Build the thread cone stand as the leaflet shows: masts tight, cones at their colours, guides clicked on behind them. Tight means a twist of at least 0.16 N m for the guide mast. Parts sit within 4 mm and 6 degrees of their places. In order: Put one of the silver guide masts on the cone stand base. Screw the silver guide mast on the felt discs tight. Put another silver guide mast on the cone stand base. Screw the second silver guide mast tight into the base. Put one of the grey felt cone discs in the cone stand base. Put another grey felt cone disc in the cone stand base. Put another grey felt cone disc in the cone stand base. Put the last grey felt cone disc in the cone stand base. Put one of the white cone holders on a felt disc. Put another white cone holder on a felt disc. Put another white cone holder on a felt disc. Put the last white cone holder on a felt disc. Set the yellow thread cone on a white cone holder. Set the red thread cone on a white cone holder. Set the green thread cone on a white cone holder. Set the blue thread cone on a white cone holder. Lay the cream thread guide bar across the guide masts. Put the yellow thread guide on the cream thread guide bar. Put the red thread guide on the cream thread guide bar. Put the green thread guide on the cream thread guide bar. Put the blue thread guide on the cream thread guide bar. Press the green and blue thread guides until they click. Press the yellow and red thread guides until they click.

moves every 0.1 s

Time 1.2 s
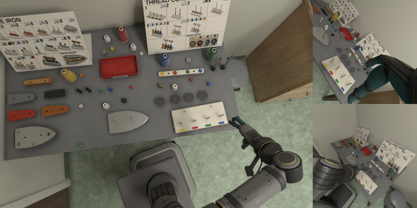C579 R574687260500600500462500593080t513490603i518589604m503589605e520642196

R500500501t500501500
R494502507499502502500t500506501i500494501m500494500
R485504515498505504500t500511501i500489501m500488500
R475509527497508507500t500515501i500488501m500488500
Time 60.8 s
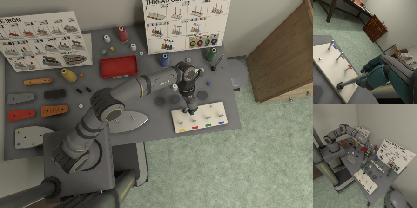C579 R539731294500600500544500410017t513524604i517554605m503554605e462661280

R497500501500422500500
R496500502500420500500
R496500502500419500500m500500501
R496500502500421500500
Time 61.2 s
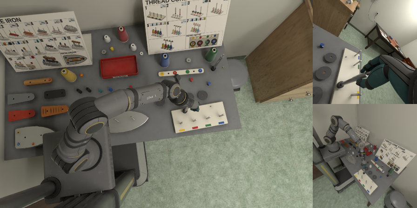C579 R538731294499600500597501476018t512524605i517554605m503555605e453644269

R497500501501428500500
R498499501501436499500
R500498500501442499500e528502431
R501497500501443499500
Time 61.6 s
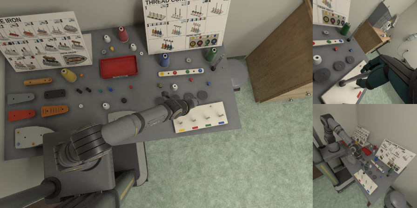C579 R537732294498600498589503545018t512524605i517554605m503555606e458640251

R502496501502443499500
R502494501503439499500
R502492500504432499500m500500499e542557434
R503493499504426500500
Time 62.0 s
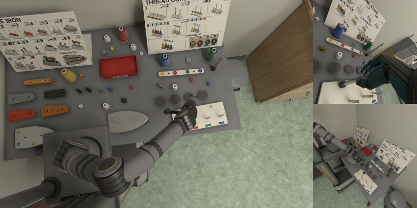C579 R536732295499600497540503592018t512524605i517554605m503554605e471651228

R503495498503422500500
R502498498503422500500
R501500498502427501500
R500501498501433501500t500504499i500499500m500499500
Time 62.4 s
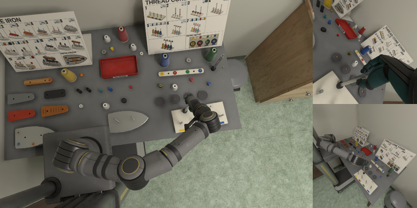C579 R538730294501600500459501591018t512524605i517554605m503555605e484671228

R499501498500452501500t500507499i500496500m500496500
R498501499t500506500
Rt500504500i500496500m500496500
Rt501500500i500499500m500500501
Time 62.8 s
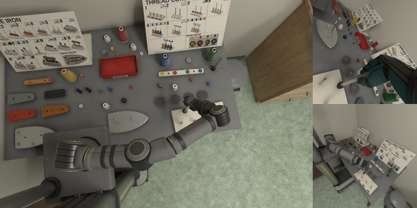C579 R538731294501600500432500573009t512528605i517550605m503550605e487681242

Rt501505498i500498499m500500499
R499500501500503501500t501510496i500496498m500499499
R499500501500520500500t501508497i500497499
R499499502500541500500t501508498i500496499m500498500
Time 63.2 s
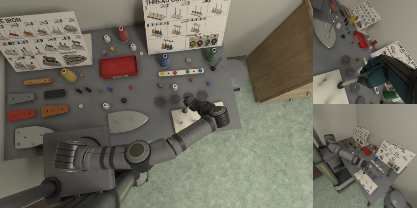C579 R538731294500600500440500580007t513530604i518549604m503550604e487680240

R498498502500559500500t501510497i500495499e478456439
R498499502500571500500
R498499502501576500500t502512496i499494498m500498499
R498500502501579500500t503513495i499494497m500497498
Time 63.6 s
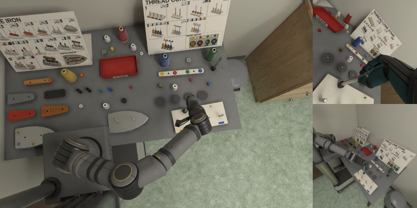C579 R537731294500600498511502599006t512530604i518548604m503549604e479664224

R498501502501575500500t503515494i499493497m500496498
R499501501501570500500t504517494i500492497
R500500501501564499500e457454569
R501499500501559499500t505515494e459468573
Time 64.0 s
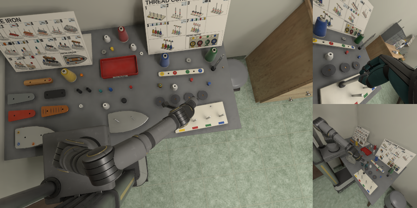C579 R537731294498600499577502563004t511532603i519548604m503550604e466644236

R501499501500556498500m501494498e464482570
R501498501500555499500
R502498501499561499500i498490496m501493497
R503498500499569498500
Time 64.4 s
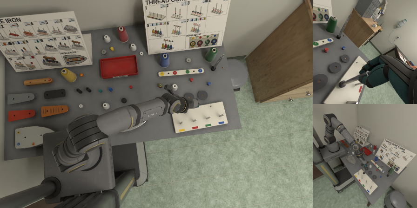C579 R537731294497600502600503505004t512533603i519548605m503551605e455640257

R503498500498576498500e497523555
R502498499497579498500
R501498498497580498500
R500499499498579499500
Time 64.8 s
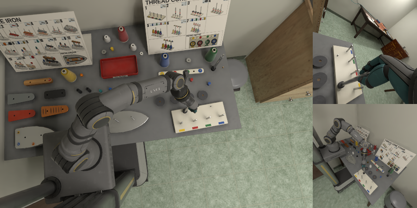C579 R538731294500600501569501427004t512531603i518547604m504549604e456649273

R499499500498576500500
R498500500499573500500i499491496m500495498
R497500500499557501500t502508497i500496498m500498499
R497500500499535501500t501500500i500501500m501500500
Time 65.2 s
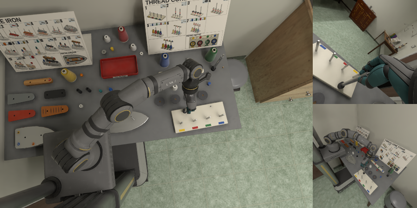C579 R538731294501600501500501400005t512530604i518547604m503549604e467668280

R497499499t500499500m500501500
Rt500499500i500502500m500502500
Rt500499499i500502500m500503500
Ri500503500
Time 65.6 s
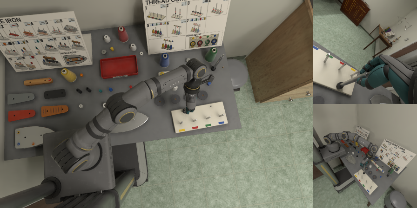C579 R538731294500600500492500400011t513526604i518550604m504551604e471674280

Ri500502500
hold
R500499501500495500500
R500499501500478500500
R500499501500459500500e471451498
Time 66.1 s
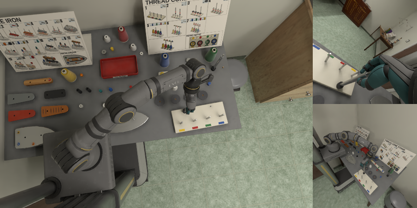C579 R538731294500600500498500400012t512526603i518551604m504552604e469672280

R499499501500443500500
R498499501500436500500
R497500501500432500500t500501500
R497500501500432500500
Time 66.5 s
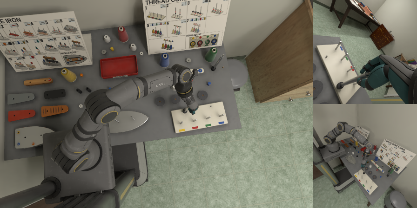C579 R538731294500600500559500419013t513526603i518552604m504552604e458653277

R497500501500432500500
R498499501500432500500
R498500501501433500500
R498500501501434500500t500499500i500501500m500501500
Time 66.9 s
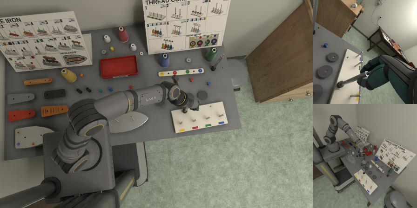C579 R538731294499600500598501481012t513527603i518552604m504552604e453642266

R498500501501437500500
R500498500501441499500
R501496500502452498500t500502501i500502501m500502501e525505438
R502494500502469498500t500502501e517505457
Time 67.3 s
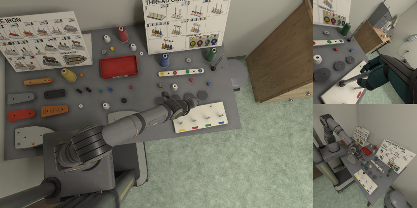C579 R537732294498600499589502545014t513526604i518553605m504554604e459640248

Re508504478
Rt500503500
Rt500503499i499496499m500498500
R500500501501501500500t500501500i500498500m500499500
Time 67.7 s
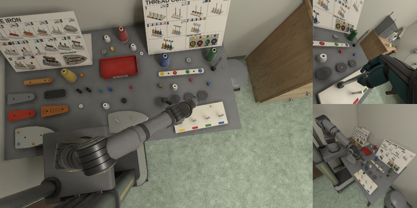C579 R537731294500600500582500557012t513529604i518554605m504554605e461641242

R500501501500509500500t500501500i500495500m500495500
R500501501500524500500t500498500i500496500m500495500e486494532
R500501501499539501500t500498500i500495500m500495500
R500499501500551500500t501505498i500497498m500500499e475499558
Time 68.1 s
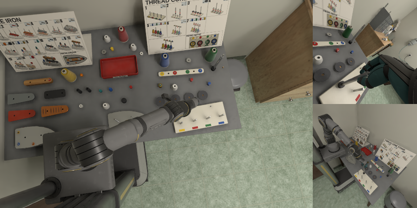C579 R537732294499600500592501539009t513528604i518550606m504550606e458640250

R501497500500559499500t501513496i499493497m500498498
R501496500499564498500t502518493i499489495m500495497
R502496499498567498500t502515495
R502496499498568498500t502512496i499490497
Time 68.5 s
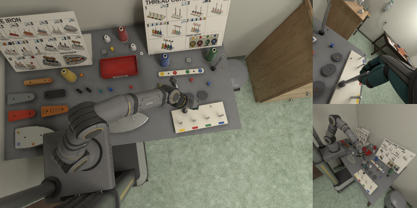C579 R537732295498600501597502474005t513532603i518549605m503551605e453643267

R501496499498568498500t501509497i499494498m500497498e515533536
R500497499499567498500t502511496i499493498
R499498499499567499500t502514495i499492497m500496499
R499498499499567500500t503515494i499491496m501495498
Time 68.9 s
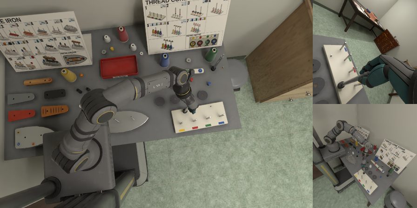C579 R538731294500600501553500415005t512532604i518548605m503551604e459655278

R498498499499566500500
R497499499500550501500t503517494i499490496m500494498
R497498499500530501500t503517493
hold
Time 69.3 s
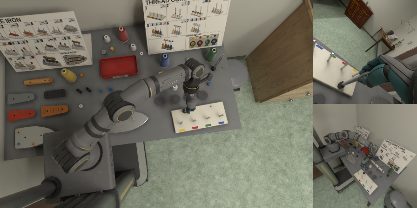C579 R538731294500600500496500400004t513531604i518548605m503549605e470673281

R497497498t502516493m501496498
Rt502515494i499492497m501497499
Rt501514495m501498499
R499499500500500500500t501514495i499493497
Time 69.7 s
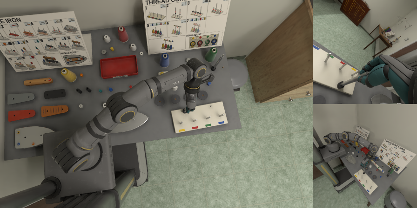C579 R538731294500600500492500400005t513531604i518548605m504549605e471674280

hold
hold
hold
R499499500500500500500
